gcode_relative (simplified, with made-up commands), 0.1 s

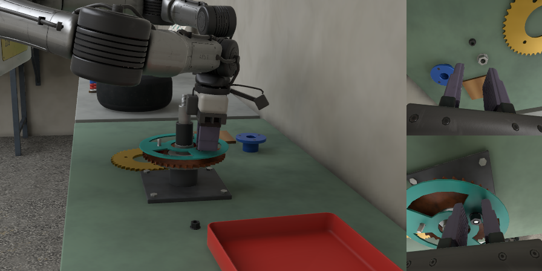R 502 -180 111, -7 0 -100, 6 -100 0, 23. L 534 45 161, 0 0 -100, -92 38 0, 30. Base. Camera 419 -1238 418, 7 96 -27, 100 -6 3

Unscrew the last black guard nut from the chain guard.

T1 G91 G1 X-0.4 Y-2.1 Z0.0 A0.0 B0.0 C-11.7 S23.0
